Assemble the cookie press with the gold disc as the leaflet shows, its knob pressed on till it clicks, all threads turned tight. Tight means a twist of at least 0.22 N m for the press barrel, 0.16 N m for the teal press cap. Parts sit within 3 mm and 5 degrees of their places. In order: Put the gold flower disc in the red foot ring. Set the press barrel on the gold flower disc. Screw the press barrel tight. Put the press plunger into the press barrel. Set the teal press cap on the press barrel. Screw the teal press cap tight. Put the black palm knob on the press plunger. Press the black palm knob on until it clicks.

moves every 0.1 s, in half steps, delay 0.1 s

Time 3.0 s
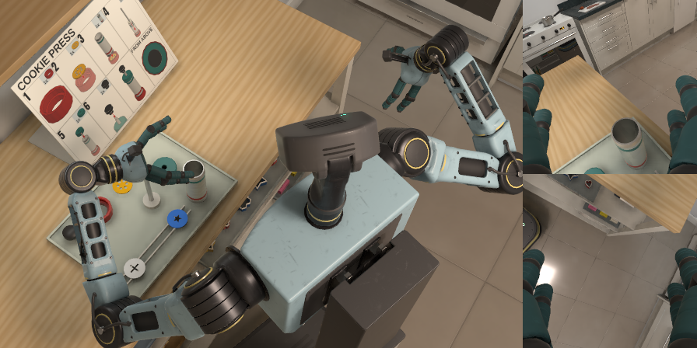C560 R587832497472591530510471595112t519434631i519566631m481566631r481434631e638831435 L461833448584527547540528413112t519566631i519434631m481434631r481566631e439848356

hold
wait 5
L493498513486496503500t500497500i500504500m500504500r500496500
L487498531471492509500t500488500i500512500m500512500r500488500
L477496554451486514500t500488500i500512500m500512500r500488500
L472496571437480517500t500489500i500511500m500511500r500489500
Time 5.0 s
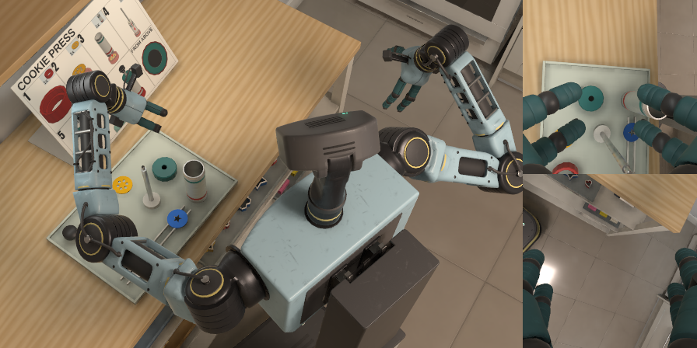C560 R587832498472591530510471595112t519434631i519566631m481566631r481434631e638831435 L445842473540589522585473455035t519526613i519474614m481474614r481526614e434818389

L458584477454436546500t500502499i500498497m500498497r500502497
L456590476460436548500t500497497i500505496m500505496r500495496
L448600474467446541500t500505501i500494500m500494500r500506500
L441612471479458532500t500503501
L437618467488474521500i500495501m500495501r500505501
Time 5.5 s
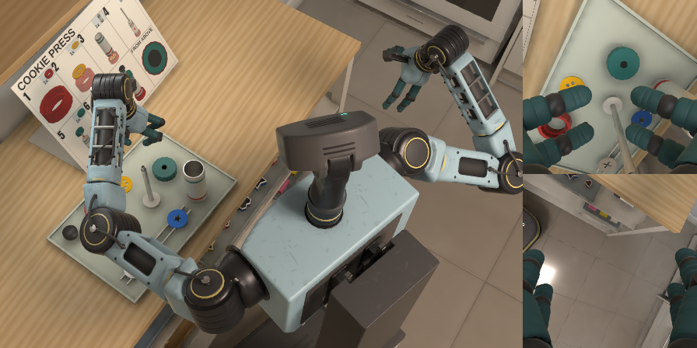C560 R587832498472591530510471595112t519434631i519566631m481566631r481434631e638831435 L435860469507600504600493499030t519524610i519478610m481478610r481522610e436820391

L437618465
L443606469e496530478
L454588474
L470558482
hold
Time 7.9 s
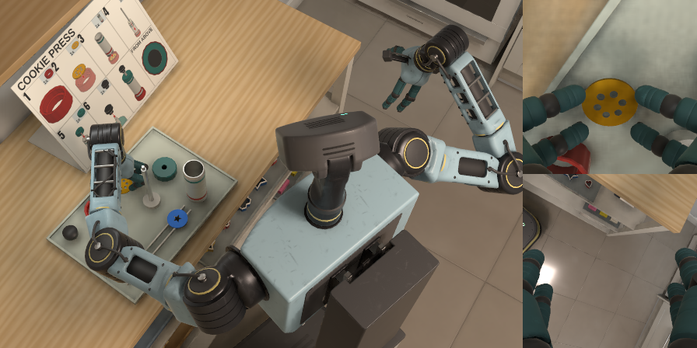C560 R587832497472591530510471595112t519434631i519566631m481566631r481434631e638831435 L422895459500600500600500507036t519526611i519474611m481474611r481526611e437831385

hold
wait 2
L500502496t500497499i500503499m500503499r500497499
L500504496
L500504496502498500500
L500504496t500498499i500503499m500503499r500497499
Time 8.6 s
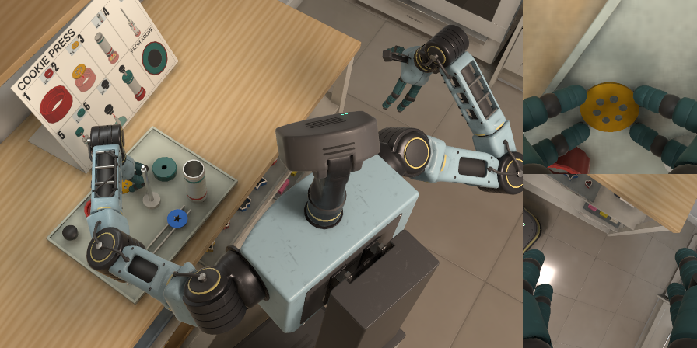C560 R587832497472591530510471595112t519434631i519566631m481566631r481434631e638831435 L422896459500600500600500507031t519524610i519476610m481476610r481524610e437831385

Li500502499m500502499r500498499
L500502498500500500500t500496498i500505497m500505497r500495497
Lt500496498i500506497m500506497r500494497
Lt500495498
Lt500495497i500507496m500507496r500493496
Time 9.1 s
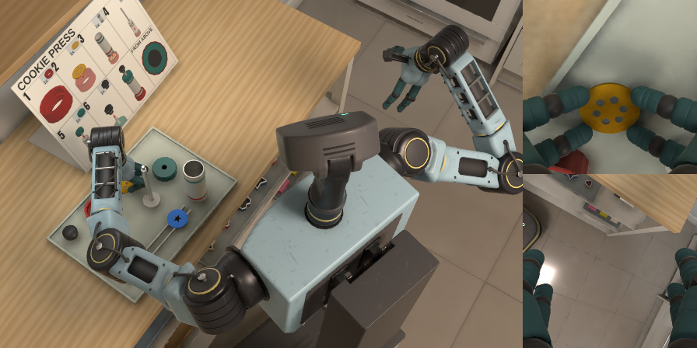C560 R587832497472591530510471595112t519434631i519566631m481566631r481434631e638831435 L422897459500600500600500508029t519523609i519478609m481478609r481522609e437831385

Li500508496m500508496r500492496
Lt500494497
Li500509495m500509495r500491495
L500498498
L500490496
L498478496
L490464497
L478450498
L464434499
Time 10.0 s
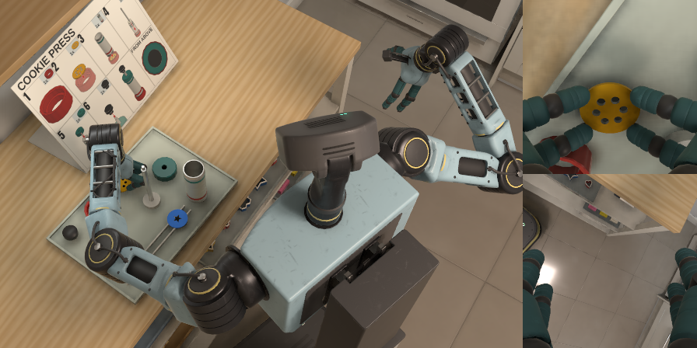C560 R587832497472591530510471595112t519434631i519566631m481566631r481434631e638831435 L421893459500600500600500508029t519522609i519478609m481478609r481522609e436830384

L451424496
L446426475
L446440450e464472459
L459470421
L474498406
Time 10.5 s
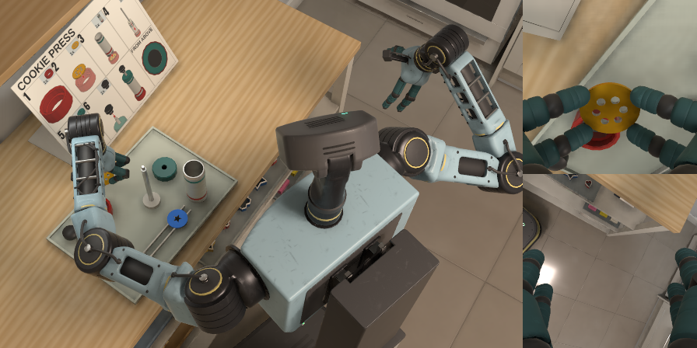C560 R587832498472591530510472595112t519434631i519566631m481566631r481434631e638831435 L411880454500600500600500508029t519522609i519478609m481478609r481522609e430825379

L488516407
L495520420
L499516446
hold
hold
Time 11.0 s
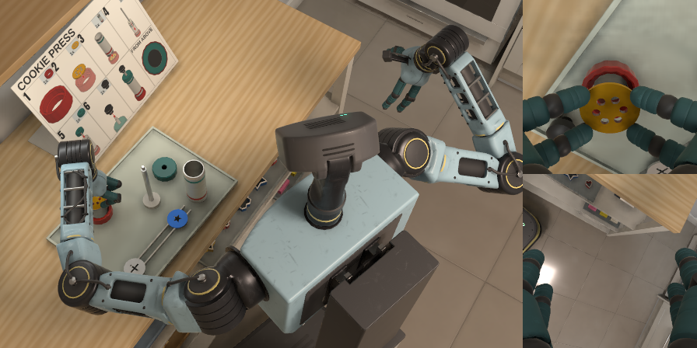C560 R587832497472591530510471595112t519434631i519566631m481566631r481434631e638831435 L410883440500600500600500508029t519522609i519478609m481478609r481522609e426827365

hold
hold
hold
L500508498
L502516498
L502524496
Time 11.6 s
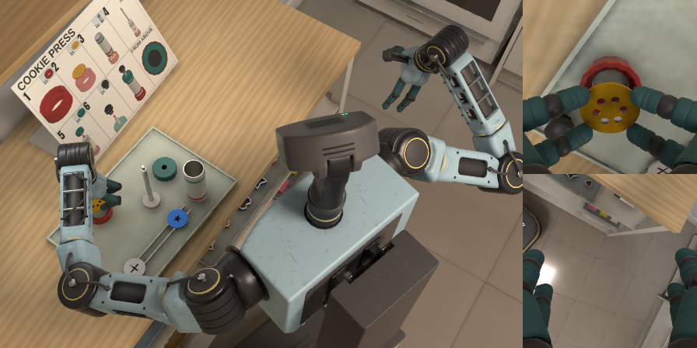C560 R587832497472591530510471595112t519434631i519566631m481566631r481434631e638831435 L410884440500600500600500508029t519522609i519478609m481478609r481522609e427827365

L502528496
L502528496
L500528498
hold
L500510498
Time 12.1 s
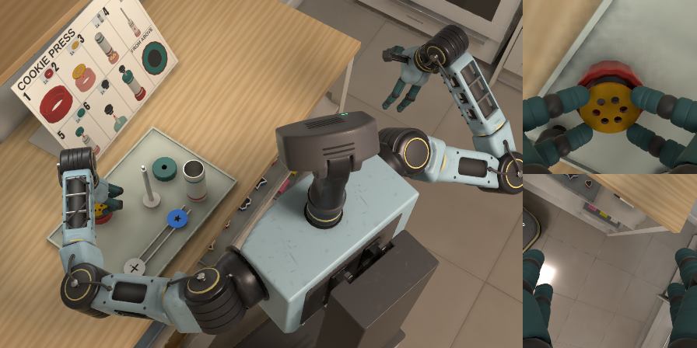C560 R587832497472591530510471595112t519434631i519566631m481566631r481434631e638831435 L410890440500600500600500508029t519522609i519478609m481478609r481522609e427829365

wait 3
Lt500495498i500507497m500507497r500493497
Lt500498499i500502499m500502499r500498499
Lt500501500i500499500m500499500r500501500
Lt500503500i500497500m500497500r500503500
Lt500504502i500496502m500496502r500504502
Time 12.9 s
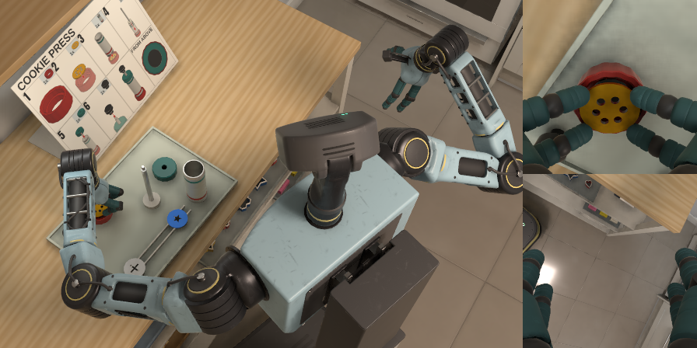C560 R587832497472591530510471595112t519434631i519566631m481566631r481434631e638831435 L410890440500600500600500508029t519523609i519477609m481477609r481522609e428829365

Lt500504502i500496502m500496502r500504502
hold
hold
hold
hold
L502480498
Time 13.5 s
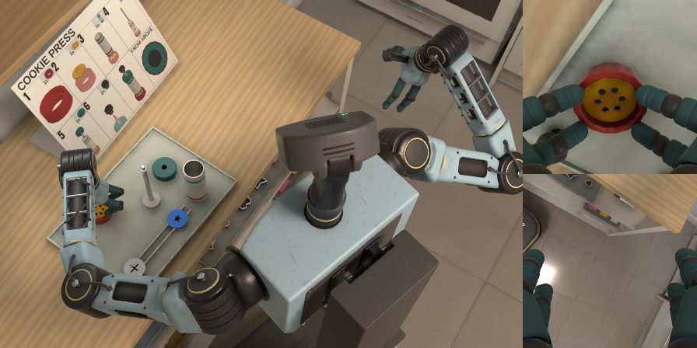C560 R587832497472591530510471595112t519434631i519566631m481566631r481434631e638831435 L410890440500600500600500508037t519527611i519473611m481473611r481527611e428829365

L502460498
L500444498
L500440498
L500456498
L500474498
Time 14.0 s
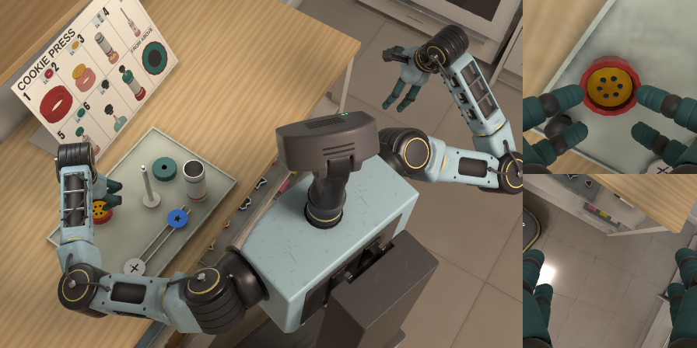C560 R587832497472591530510471595112t519434631i519566631m481566631r481434631e638831435 L410881440500600500600500508037t519527611i519473611m481473611r481527611e426827365

hold
hold
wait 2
Lt500502503i500498503m500498503r500502503
Lt500511511i500490511m500490511r500511511
Lt500523519i500476519m500475519r500525519
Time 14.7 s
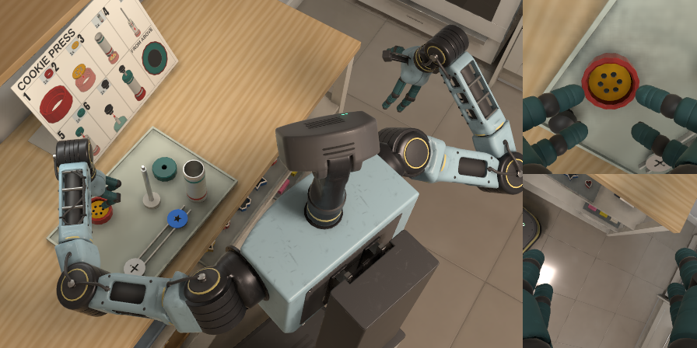C560 R587832497472591530510471595112t519434631i519566631m481566631r481434631e638831435 L410880440500600500600500508043t519530615i519471614m481471614r481529614e426826365

Lt500532517i500467517m500467517r500533517
Lt500526510i500471511m500471511r500529511
Li500482503
Lt500508499i500491500m500491500r500509500
Lt500504499
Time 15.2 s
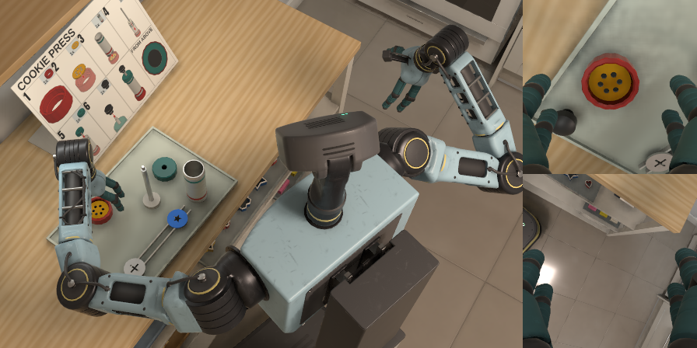C560 R587832497472591530510471595112t519434631i519566631m481566631r481434631e638831435 L410880440500600500600500508110t518563632i519437631m481437632r481564632e426826365

hold
L507490491504500500500t500488500i500512500m500512500r500488500
L520470480508500501500m500512500
L539446467514502501500t500488500i500512500m500511500r500488500
L556422453518502500500t500489499i500511499m500510499r500490499e483478419
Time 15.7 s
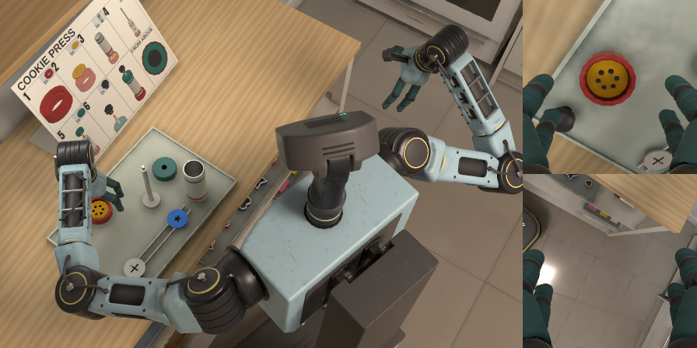C560 R587832498472591530510472595112t519434631i519566631m481566631r481434631e638831435 L412877438499600503600500507092t518554631i519445631m481445631r481554632e425826360

L567406442522502500500t500489500i500511500m500511500r500489500
L573394436524500500500t500488500i500511500m500511500r500489500
L583394437526500500500t500495500i500505500m500510500r500490500
L594400444526500500500t500495500i500505500m500504500r500496500
L607420463526502500500i500505500m500504500r500496500
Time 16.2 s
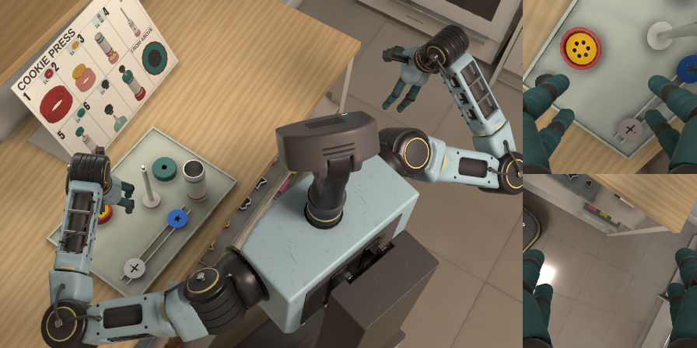C560 R587832497472591530510471595112t519434631i519566631m481566631r481434631e638831435 L426857428498598521600501507068t519541631i519457631m481459631r481541631e423820342

L623448487526502500500t500491499i500513499m500511499r500489499
L636472513526502500500t500499500i500503500m500502500r500498500
L643488528528502500500
L639496548528502498500
L622498570530502499500m500498500e507544584
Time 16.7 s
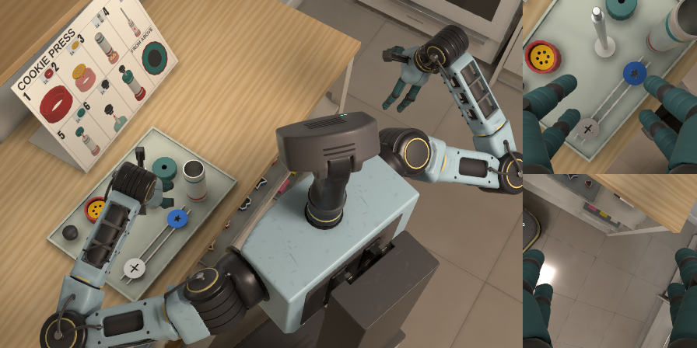C560 R587832497472591530510471595112t519434631i519566631m481566631r481434631e638831435 L451851430497592538600501506060t519538631i519462631m481462631r481538631e424822342

L602500594528502500500e511544603
L580498612528502500500
L562500613526502500500
L547498602524502500500
L533500576518502500500
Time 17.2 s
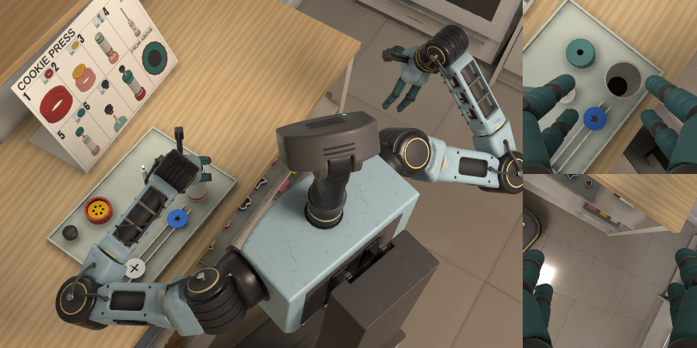C560 R587832498472591530510471595112t519434631i519566631m481566631r481434631e638831435 L467851450497585553600500505061t519539631i519462631m481461631r481539631e427829362

L518498545512500501500
hold
hold
hold
hold
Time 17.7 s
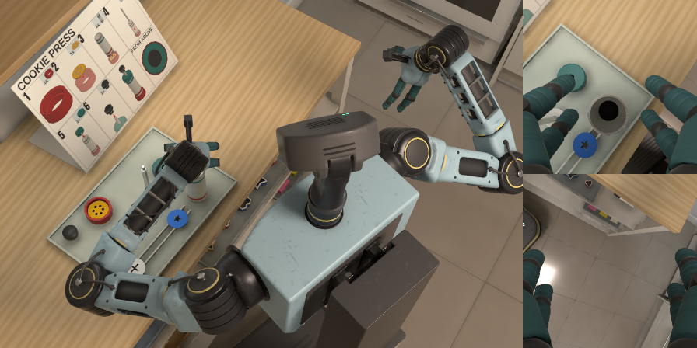C560 R587832497472591530510471595112t519434631i519566631m481566631r481434631e638831435 L470850456497582557600500505061t519539631i519462631m481461631r481539631e429831367

L498520498
L496540498
L496558496
L498560496t500494500i500506500m500506500r500494500
L500552496t500497500i500505500m500505500r500495500
L500540496t500486498i500521496m500521496r500479496
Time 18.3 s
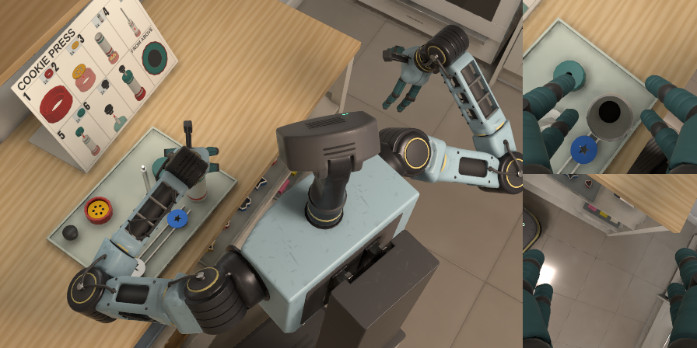C560 R587832497472591530510471595112t519434631i519566631m481566631r481434631e638831435 L469859456497582557600500505057t519536631i519463631m481463631r481537631e430834364

L500524496t500495500i500505500m500505500r500495500
Lt500495500i500505500m500501500r500501500
Lt500495499i500508499m500512498r500488498
Lt500482495i500527491m500531491r500469491
L500500498t500473489i500540479m500545479r500455479
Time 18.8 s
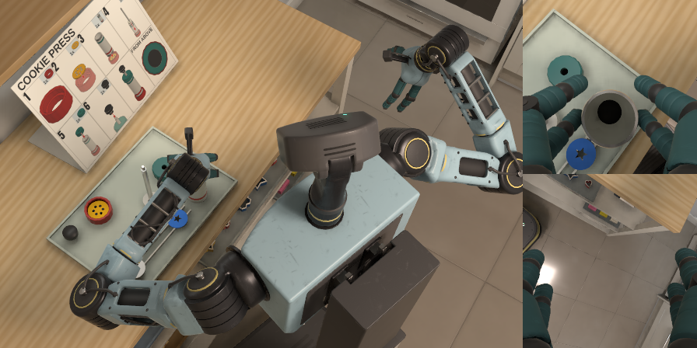C560 R587832497472591530510471595112t519434631i519566631m481566631r481434631e638831435 L469863456497582557600500505033t519526630i519477630m481469631r481532631e430835362

L500500498t500480492i500530484m500541482r500458482
Lt500514505i500479507m500503500r500496500
Lm500504500r500495500
hold
Lm500506500r500493500
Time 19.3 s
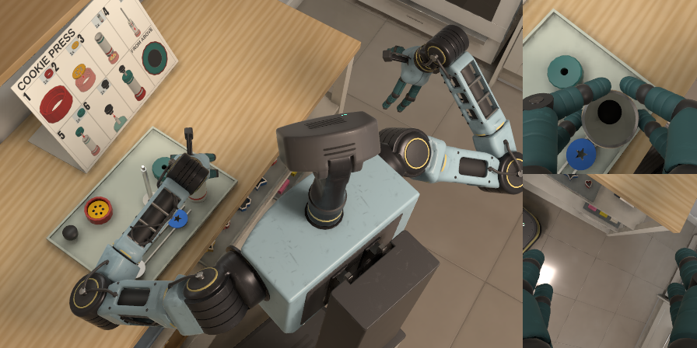C560 R587832497472591530510471595112t519434631i519566631m481566631r481434631e638831435 L469863456497582557600500505026t519524631i519482629m481469631r481532631e430835362

Lm500507500r500491500
L500490498m500508500r500491499
L498478496500498500500m500509499r500490499
L493462493500496500500m500510499r500489498e491482507
L487450483500492500500m500511498e486476499
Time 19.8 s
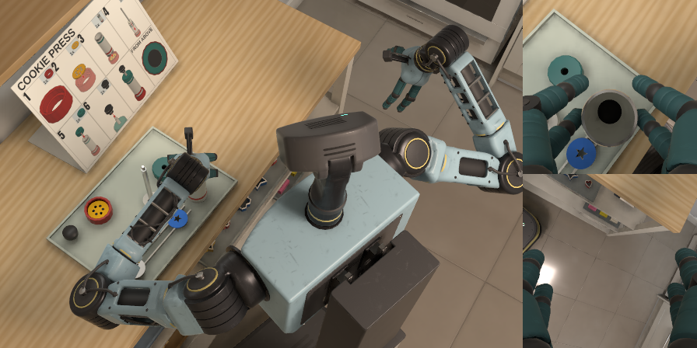C560 R587832497472591530510471595112t519434631i519566631m481566631r481434631e638831435 L469861456497582557600500506037t519527631i519474631m481468632r481531632e430835363

L469444463500490500500m500512498r500488498
L451444440500488500500m500513498r500487498
L433446423498486500500m500513497r500486497
L422446412498484500500m500514497
L418446409498482500500m500515497r500485497
